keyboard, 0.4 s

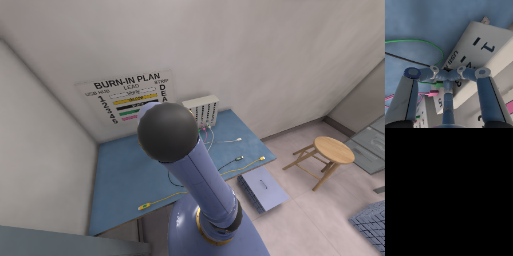R -186 589 471, -16 90 41, -33 -44 83, 0, tips 0 -9 130, 6 2 129, -6 2 129. Base. Camera 1419, 0 73 69, 100 0 0

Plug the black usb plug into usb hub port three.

> a1 r1 w2 i1 z11 thumb 0 -7 5 index 12 7 10 middle -11 8 9
